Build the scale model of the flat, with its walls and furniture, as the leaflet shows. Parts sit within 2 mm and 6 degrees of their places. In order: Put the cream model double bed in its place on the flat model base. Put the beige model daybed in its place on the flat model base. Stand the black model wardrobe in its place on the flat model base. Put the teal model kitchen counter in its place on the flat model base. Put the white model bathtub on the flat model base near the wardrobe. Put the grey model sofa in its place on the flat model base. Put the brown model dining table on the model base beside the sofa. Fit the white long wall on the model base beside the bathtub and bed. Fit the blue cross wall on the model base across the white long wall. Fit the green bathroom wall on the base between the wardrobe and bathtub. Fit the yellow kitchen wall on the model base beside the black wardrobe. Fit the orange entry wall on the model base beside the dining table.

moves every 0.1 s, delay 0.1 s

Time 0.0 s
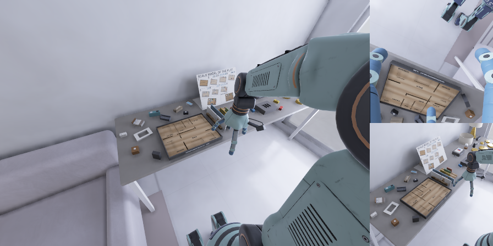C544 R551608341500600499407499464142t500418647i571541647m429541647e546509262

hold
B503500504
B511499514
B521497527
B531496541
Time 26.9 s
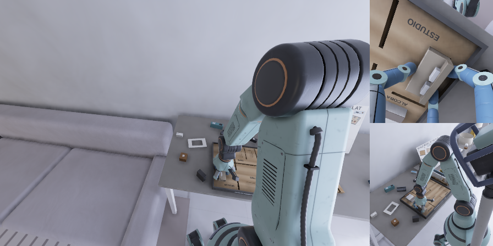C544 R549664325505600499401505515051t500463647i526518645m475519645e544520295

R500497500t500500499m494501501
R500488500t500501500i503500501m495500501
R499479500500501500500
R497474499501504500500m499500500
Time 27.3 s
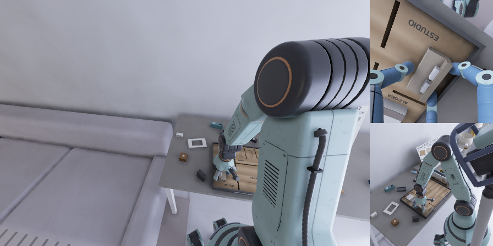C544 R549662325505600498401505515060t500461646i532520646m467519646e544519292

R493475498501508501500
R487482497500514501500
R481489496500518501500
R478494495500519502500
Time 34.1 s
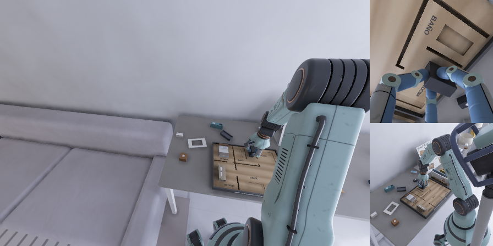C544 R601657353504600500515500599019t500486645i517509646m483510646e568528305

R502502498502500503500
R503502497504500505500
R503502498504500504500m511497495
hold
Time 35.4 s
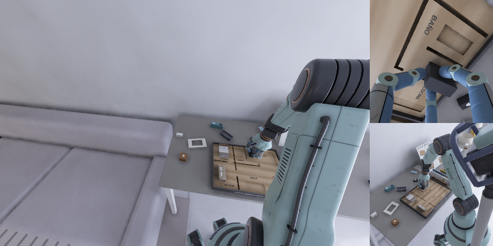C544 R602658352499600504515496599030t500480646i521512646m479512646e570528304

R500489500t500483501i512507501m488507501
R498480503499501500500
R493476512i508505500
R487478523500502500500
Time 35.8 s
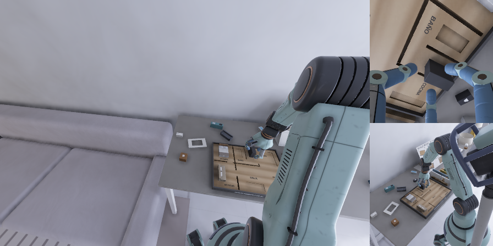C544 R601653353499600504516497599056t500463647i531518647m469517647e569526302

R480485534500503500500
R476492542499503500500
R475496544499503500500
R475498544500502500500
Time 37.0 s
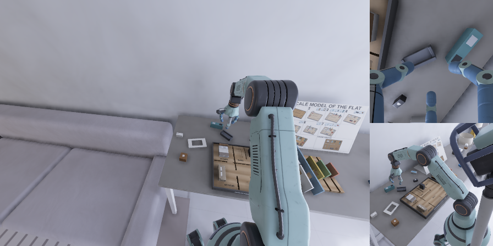C544 R571646405500600500528500596063t500461647i534520647m466519647e558549326

R481518534500503500500
R487521525501502500500
R493520513
R497515504
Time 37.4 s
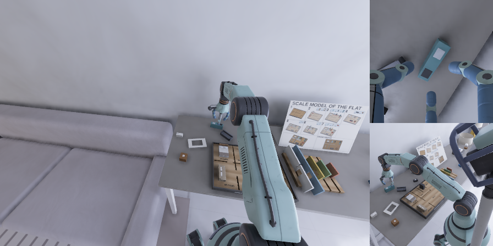C544 R563654419500600499532501595063t500461647i534520647m466519647e555569336

R499507501
R500502501
hold
hold
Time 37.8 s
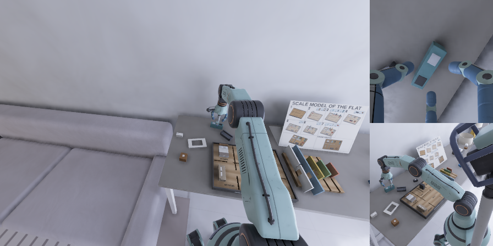C544 R562658420500600500532500595063t500461647i534520647m466519647e555572337

R500507499t500505500i496497500m505497500
R500514499
R500517499500499500500t500506500i496497500m505497500
R500514499t500505500i496498500m505497500
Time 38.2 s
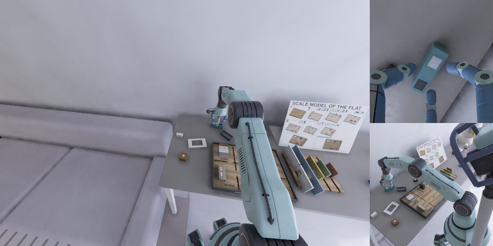C544 R562662420500600500531500595054t500465647i531518647m470517647e555573337

R500508499t500505500i496498500m505497500
Rt500505500i496498500m505497500
Rt500505500i496498500m505497500
Rt500505500i496498500m505497500
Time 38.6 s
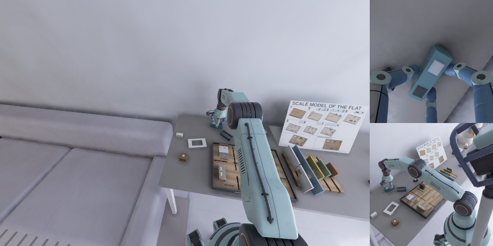C544 R562665420500600500531500595042t500471647i527515647m476514647e555574338

R500500500t500505500i496498500m505497500
Rt500500499i496497500m501500500
Ri496497500m500500499
Ri495497500
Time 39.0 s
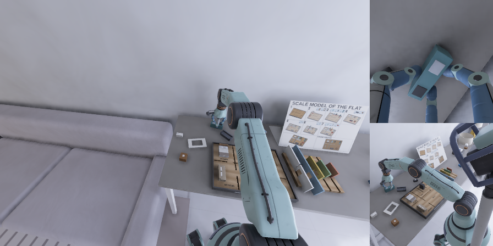C544 R562665420500600500531500595036t500473647i523514647m479513647e555574338

Ri495497500
Rt500500501i495497500
Rt500501500i499498499m501499500
Rt500504498i496496497m505497498
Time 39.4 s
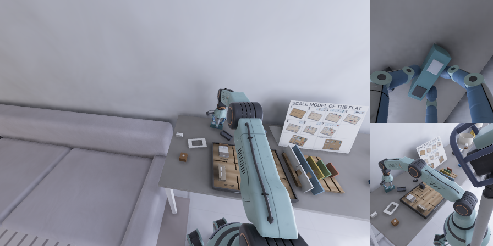C544 R562665420500600500531500595034t500472647i518511647m479513647e555574338

Rt500508497i492494496m509494497
Rt500510496i491494495m510493495
R500498500t500509497i493494496m506495497
R500489500500499500500i496494498m502496499
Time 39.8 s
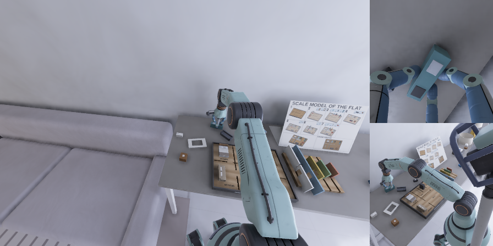C544 R562665420500600500531500595026t500473646i514510645m485511644e555574338

R502479498500496500500t500508498i498494499m500496500
R506467493500489500500i499494499
R511460487500482500500i499493499m500495499
R521460477500478500500t500507498i496495498m504496498
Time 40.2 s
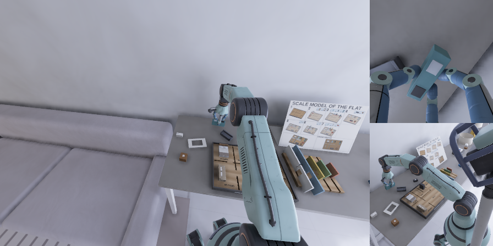C544 R563654418500600500519500598026t500473647i514510645m485511645e555568335

R531467468500476500500i495495497
R538477461499474500500m503497498
R541486457499474500500i496495497
R540493457499475500500
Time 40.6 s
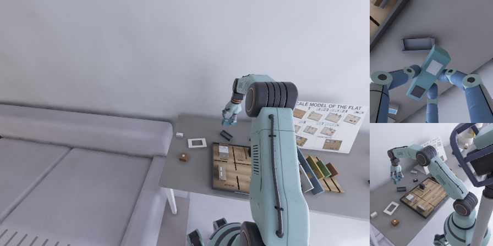C544 R577641404499600501482499598025t500472647i513510645m486510645e560549325

R541497456499474499500
R541500456499474499500
R542500456499474500500
R541500457500475500500i498495498m501497499
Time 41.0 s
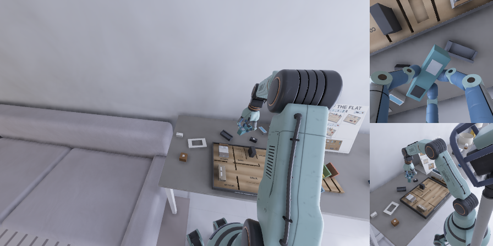C544 R596640384499600501446499584025t500472647i512510645m486510644e566537314

R542501456500475499500
R541502456499474499500
R540505457499474500500
R540512458499474500500
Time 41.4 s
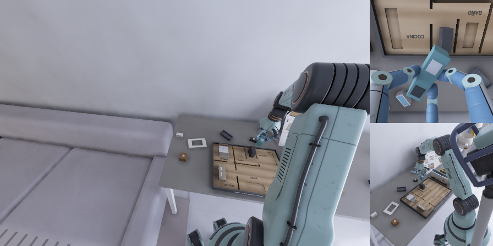C544 R614641365499600501418499557025t500472647i513510645m486510644e573530306

R537519461499475499500
R529527470499477499500
R518531481499482500500
R509528490500488499500
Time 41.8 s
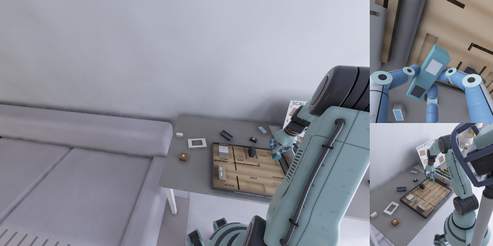C544 R628650350498600500403498526025t500472647i513510645m486510644e581531302

R503521496500494499500
R500511499
hold
hold
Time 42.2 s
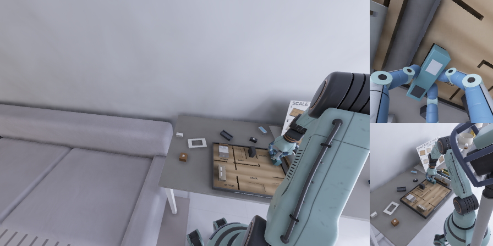C544 R630658348499600500402499517025t500472647i513510645m486510644e585535305

hold
R500502500500499500500
R499504500499497499500
R499504500
R500503501
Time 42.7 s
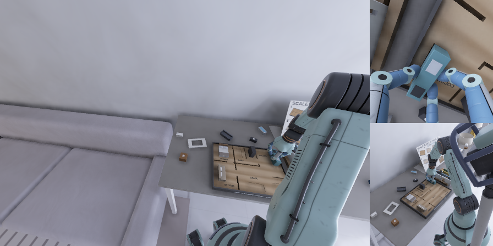C544 R630659348500600499401500515025t500472647i513510645m486510644e585535305

R501502501
R502501501
R501501501
R500502500
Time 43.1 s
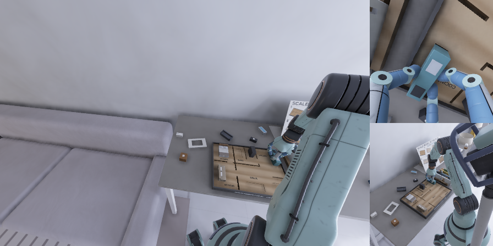C544 R630660349500600499401500515025t500472647i513510645m486510644e586536306

R498503500501500497500
R497503500501500494500
hold
R499500500500500498500
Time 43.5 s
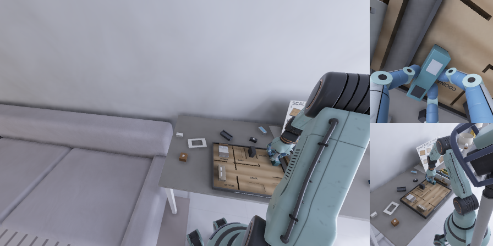C544 R630661349505600500401505515025t500472647i513510645m486510644e584535306

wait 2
Rt500505498i498497499m501497499
R500499500t500502500i499499500m500499500
Rt500499500i501500500m499501500
Rt500497500i503501500m497502500
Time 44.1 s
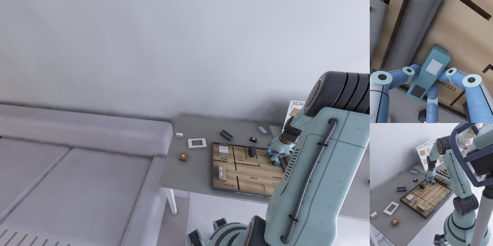C544 R629661348506600500401506515026t500472647i513511645m486511644e583535306

Rt500495499i505502500m495502500
Rt500495499i512505501m491504501
Rt500499500m491503502
R500497500t500502500i508503501m493502502
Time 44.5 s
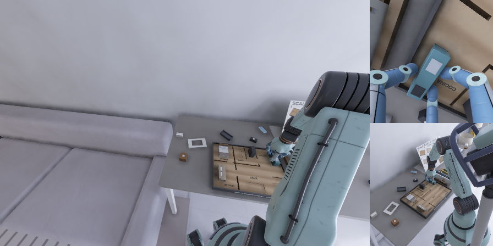C544 R629661349506600500401506515040t500466646i521514645m480514645e583535306

R500489500t500503500
R500479500500500501500
R500471499500500502500m499500500
R501466499500500503500
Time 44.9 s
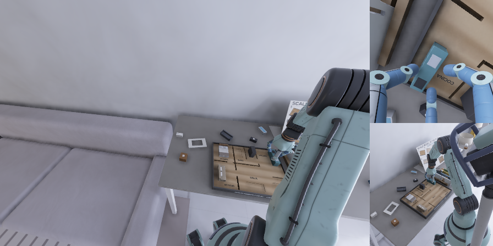C544 R629654348505600500401505515045t500469646i526516646m475515646e582533304

R501468500500500504500m499500500
R500476500500500504500
R500488500
hold
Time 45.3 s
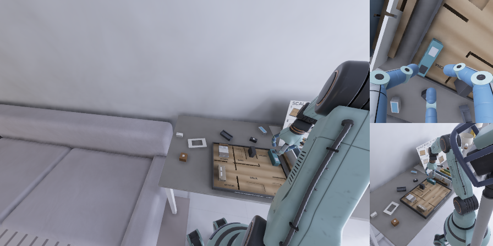C544 R629642348500600500401500515045t500469646i526516646m474515646e580528299

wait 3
B499499500
B497497498
B495492496
B492487494
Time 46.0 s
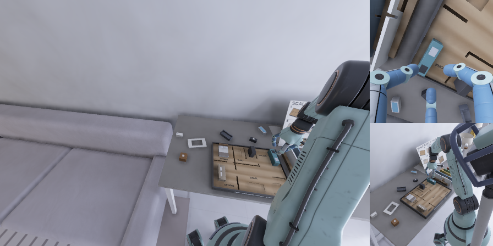C544 R630642348500600500401500515045t500469646i526516646m474515646e580528298

B489482493
B486477491
B484474489
R501500500 B482471488
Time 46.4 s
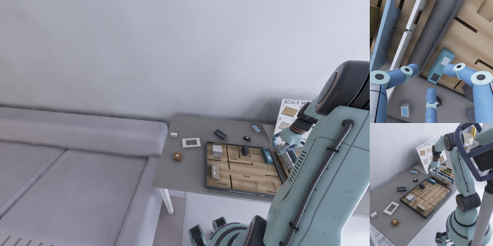C544 R630642348500600500401500515045t500469646i526516646m474515646e580528298

B481469487
B479466486
B478464485
B478464485
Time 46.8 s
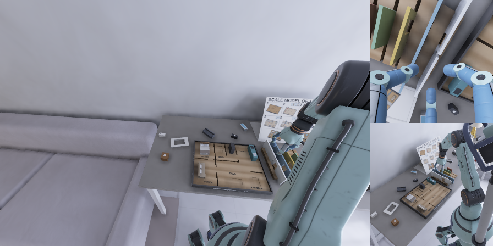C544 R630642348500600500401500515045t500469646i526516646m474515646e580528298

B477464485
B478464485
B479466486
B480467486
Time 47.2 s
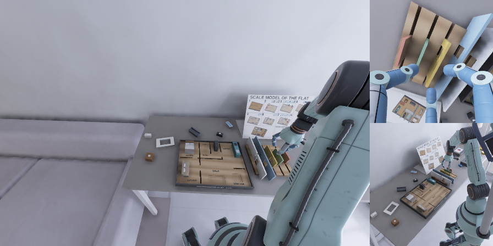C544 R629642349500600500401500515045t500469646i526516646m474515646e580528299

B481470487
B483473489
B485476490
B488480492
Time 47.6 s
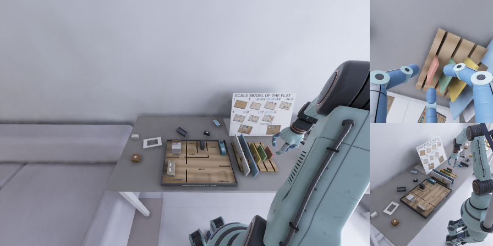C544 R629642348500600500401500515045t500469646i526516646m474515646e580528299

B490484493
B493489495
B496494498
hold
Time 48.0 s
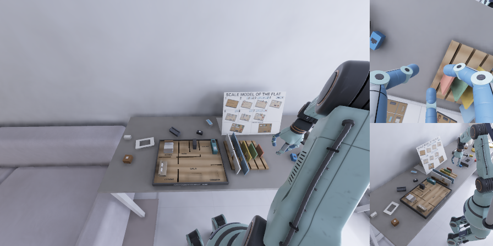C544 R629642349500600500401500515045t500469646i526516646m474515646e579528299

hold
hold
hold
hold
